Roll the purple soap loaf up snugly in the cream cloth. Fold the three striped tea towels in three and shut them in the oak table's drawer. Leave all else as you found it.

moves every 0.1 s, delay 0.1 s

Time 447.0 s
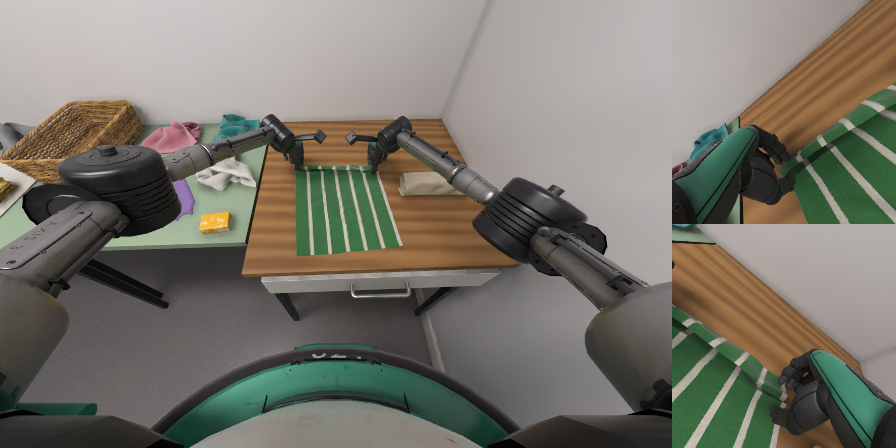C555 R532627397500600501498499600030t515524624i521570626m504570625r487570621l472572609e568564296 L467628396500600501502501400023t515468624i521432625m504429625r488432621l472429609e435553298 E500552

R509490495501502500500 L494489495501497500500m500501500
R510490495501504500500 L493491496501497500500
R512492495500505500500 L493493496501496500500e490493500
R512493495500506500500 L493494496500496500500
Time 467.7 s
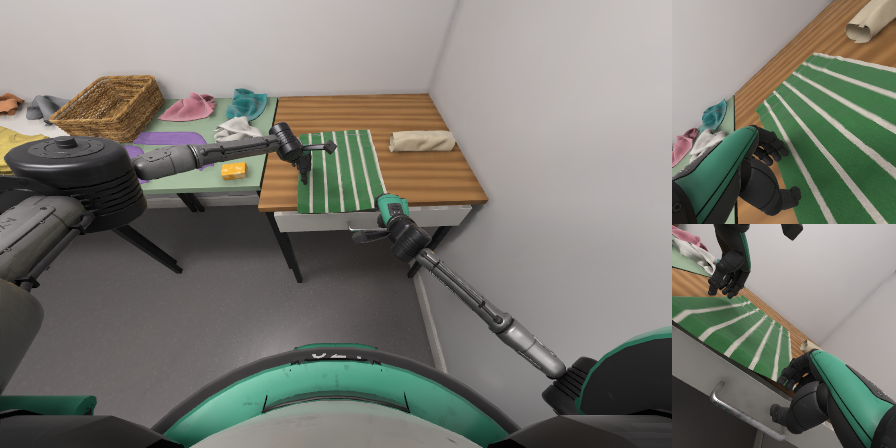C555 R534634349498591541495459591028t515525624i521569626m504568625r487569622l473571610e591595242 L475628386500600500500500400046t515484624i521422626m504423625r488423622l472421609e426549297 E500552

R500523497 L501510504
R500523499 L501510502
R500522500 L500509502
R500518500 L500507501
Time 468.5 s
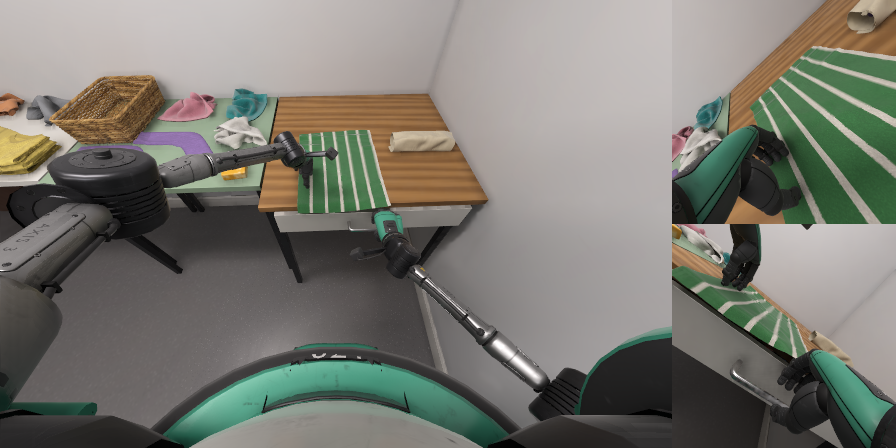C555 R534649348498591542495458591028t515525624i521569626m504568625r487569622l473571610e587598239 L475634388500600500500500400046t515484624i521422626m504423625r488423622l472421609e432553297 E500552

hold
hold
hold
R500499500 Li500501499
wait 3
R500501502
R500504503 Li500499501
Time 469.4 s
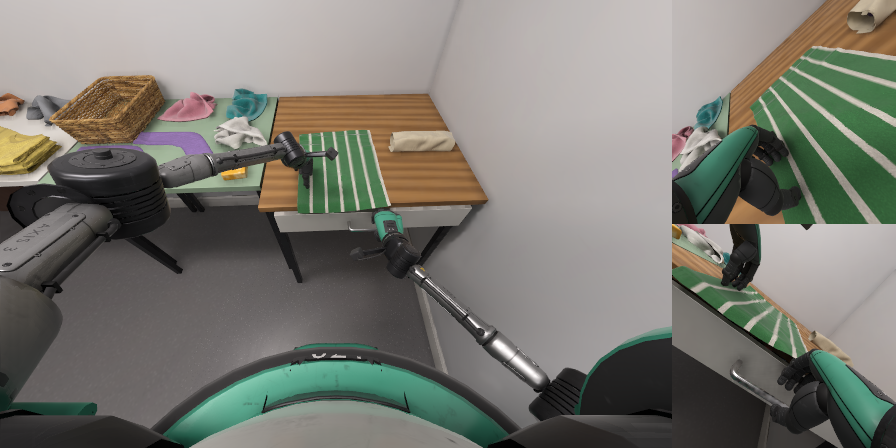C555 R534648348498591542495458591028t515525624i521569626m504568625r487569622l473571610e587598239 L475634388500600500500500400045t515484624i521423625m504423625r488423622l472421609e432553297 E500552

R500506505 L500501500
R500508506
R500510506
R500511505 Lm500500501
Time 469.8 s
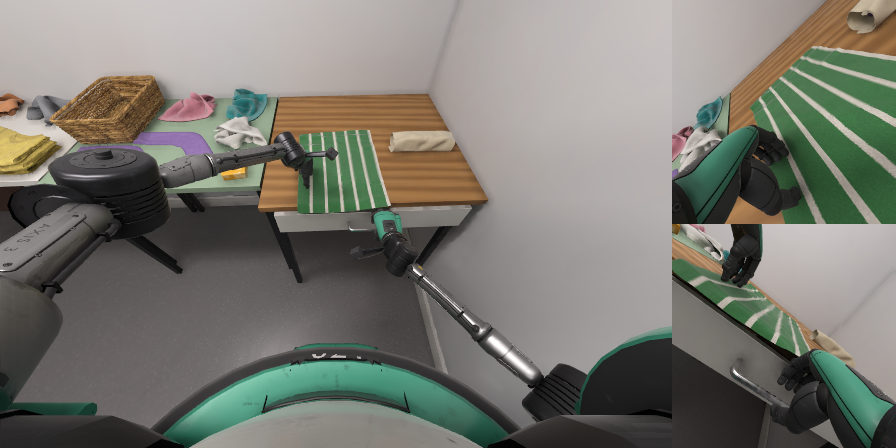C555 R534651350498591542495458591028t515525624i521569626m504568625r487569622l473571610e585598240 L475634388500600500500500400046t515484624i521423626m504423625r488423622l472421609e432554297 E500552

R500511503
R500511502
R500511501
R500511501e497501502 L500502499
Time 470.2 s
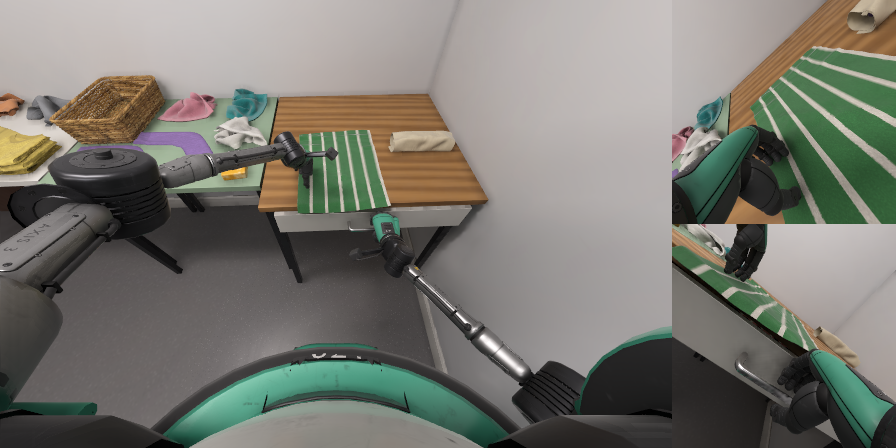C555 R534656352497591542495458591028t515525624i521569626m504568625r487569622l473571610e582599241 L475634388500600500500500400046t515484624i521423626m504423626r488423622l472421609e432554297 E500552

R500509501
R500507501
hold
L500502500
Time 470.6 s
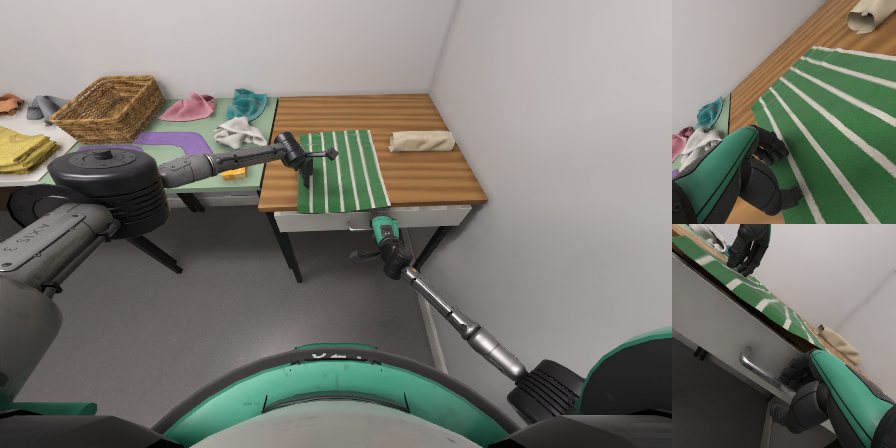C555 R534659352498591542495458590028t515525624i521569626m504568625r487569622l473571610e581600242 L475634388500600500500500400046t515484624i521423626m504423626r488423622l472421609e432554297 E500552

Lm501500500
hold
Rt500501500i500499500r500499500
R500500501t500505500i500494500m500496500r500494500l500495500
R500500502 Lm500499500
R500500502t500505500i500494500m500496500r500494500l500495500
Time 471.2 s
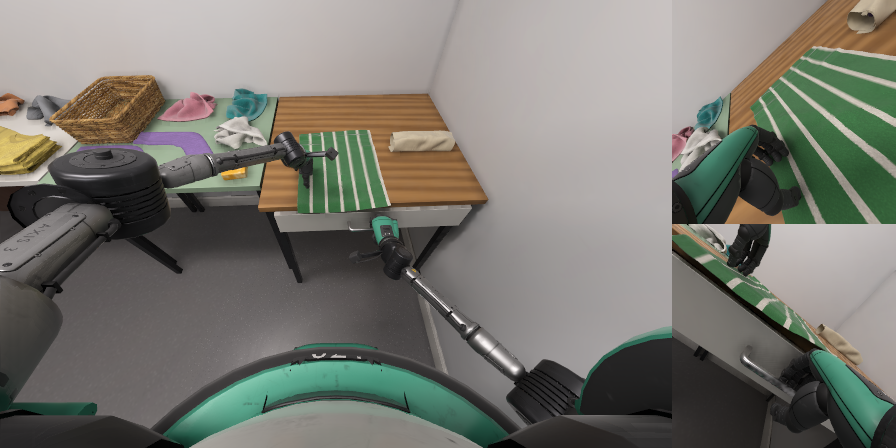C555 R534659352498591542495458590023t515528624i521566626m504566625r487566622l473569610e581600242 L475634388500600500500500400045t515484624i521423626m505423625r488423622l472421609e432554297 E500552

R500500502t500504500i500494500m500495500r500494500l500494500 Lt499500500
R500500502t500504500i500494500m500496500r500494500l500494500 Lm499499500
R500500502t500504500i500494500m500496500r500494500l500494500
R500500501t500505500i500494500m500495500r500494500l500500499 Li500500499
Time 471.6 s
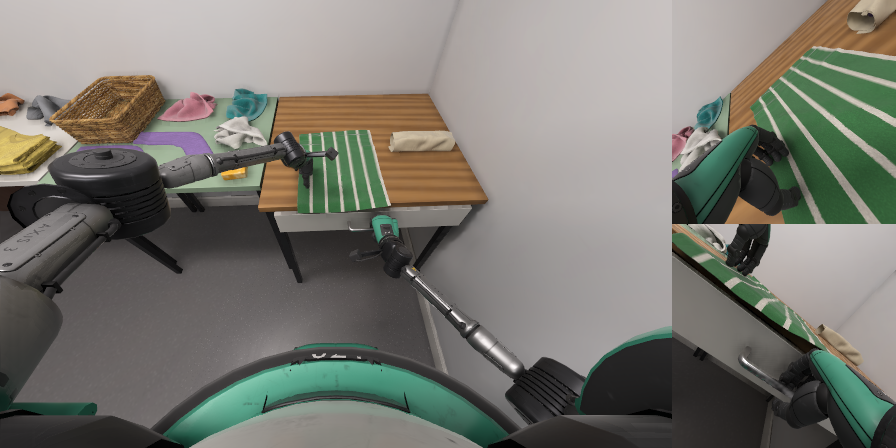C555 R534659353498591542495458591011t515533624i521558626m504560625r487558622l472563610e581600242 L475634388500600500500500400046t515484624i521423626m504423625r488423622l472421609e432554297 E500552

Rt500505500i500494500m500496500r500494500
Rt500505500m500495500r500497499
Rt500505500i500498499m500495500r500500499
Rt500505500m500495500 Li500500501
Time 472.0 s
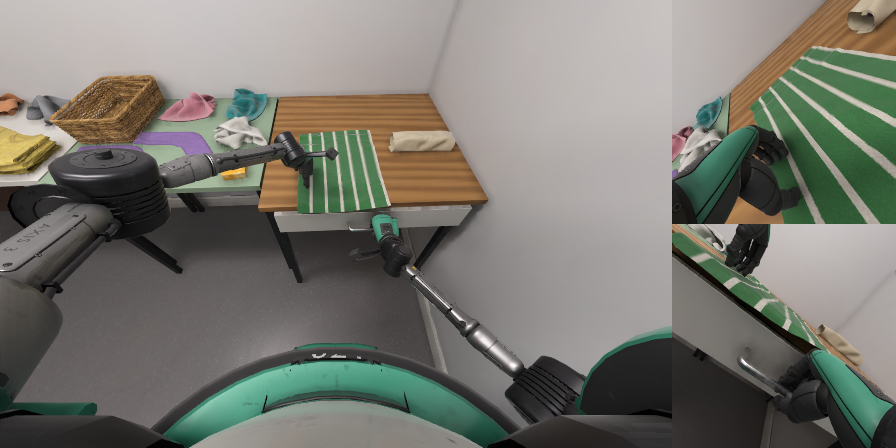C555 R534659353497591542495458591001t515539625i521555627m504555625r487554622l472563609e581600243 L476634388500600500500500400046t515484624i521423625m504423625r488423622l472421609e432554297 E500552

Rt500504499i500493498m500500499r500498499
Rt502516493i499486496m500498498r501497499 Lm500500501
Rt504530483i498478491m500495496r501495498l500499500
Rt506536477i497472486m501491495r501494498
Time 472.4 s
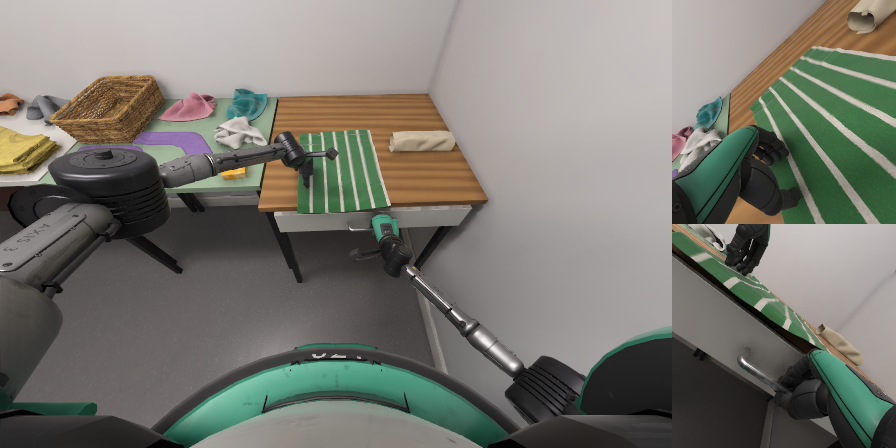C555 R534659353497591542495458591000t515543624i522556627m504552624r487554622l472563609e581600243 L476634388500600500500500400045t515484624i521423625m504423625r488423622l472421609e432554297 E500552

Ri497471485 Lm501499501
Rt505534479i497471486l500499500
R500498496r501495498l500498500 Lt501500501i500499500
R500498491 Lt500500501
